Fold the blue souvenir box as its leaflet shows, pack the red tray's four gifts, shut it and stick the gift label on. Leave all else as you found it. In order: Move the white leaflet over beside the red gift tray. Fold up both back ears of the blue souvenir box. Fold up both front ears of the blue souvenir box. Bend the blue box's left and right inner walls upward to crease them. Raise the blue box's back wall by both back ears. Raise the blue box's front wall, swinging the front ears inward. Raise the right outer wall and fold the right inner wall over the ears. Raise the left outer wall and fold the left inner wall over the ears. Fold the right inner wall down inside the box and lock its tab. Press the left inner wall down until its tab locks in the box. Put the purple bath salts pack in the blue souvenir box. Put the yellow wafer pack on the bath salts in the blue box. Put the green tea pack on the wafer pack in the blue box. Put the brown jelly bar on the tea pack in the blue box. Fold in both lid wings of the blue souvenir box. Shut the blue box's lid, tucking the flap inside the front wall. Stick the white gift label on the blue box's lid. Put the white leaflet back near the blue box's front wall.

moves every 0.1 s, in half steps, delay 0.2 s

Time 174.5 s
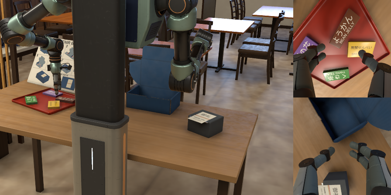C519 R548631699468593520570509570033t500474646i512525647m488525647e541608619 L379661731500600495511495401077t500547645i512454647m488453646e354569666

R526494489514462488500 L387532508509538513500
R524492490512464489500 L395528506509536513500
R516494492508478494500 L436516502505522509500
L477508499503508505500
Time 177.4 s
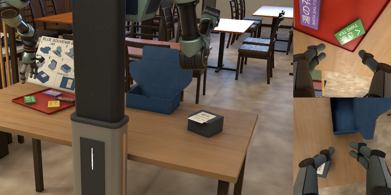C519 R554605696471593521542492591033t500474646i512525647m488525647e547584615 L348646734488599505476502403077t500548645i512454647m488453646e353544665

hold
B499500497
B495503485
B490508468
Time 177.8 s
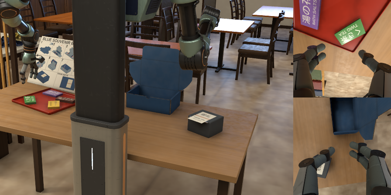C519 R554605696471593521542492591033t500474646i512525647m488525647e547584615 L348646735488599505476502403077t500548645i512454647m488453646e353544665

B485512451
B482514443
R497496495 B481515440
B483514444
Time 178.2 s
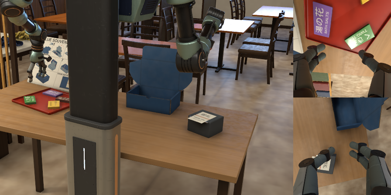C519 R559605677475593526555492583033t500474646i512525647m488525647e540584601 L361646748489599507461502408077t500548645i512454647m488453646e354543677

B486511452
B491507469
B496503486
hold
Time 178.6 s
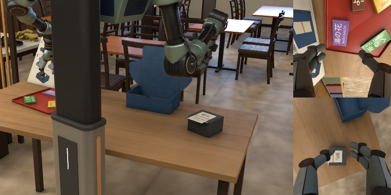C519 R560605663478593529565492576033t500474646i512525647m488525647e532584587 L372646756490599509450502413077t500548645i512454647m488453646e358544689

hold
hold
hold
hold
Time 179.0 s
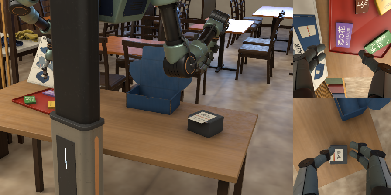C519 R561605663478593528565492576033t500474646i512525647m488525647e532584587 L373646757489599508450502413077t500548645i512454647m488453646e358544689

hold
hold
hold
hold
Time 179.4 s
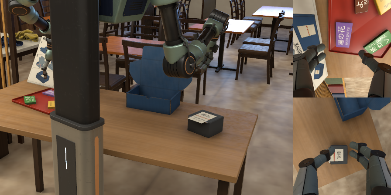C519 R560605663478593528565492576033t500474646i512525647m488525647e532584587 L373646757490599509450502413077t500548645i512454647m488453646e358544689

L500526496t500495500i500505500m500506500
L501552493501500502500
L503540494t500495500
Lt500493500i500505500m500505500
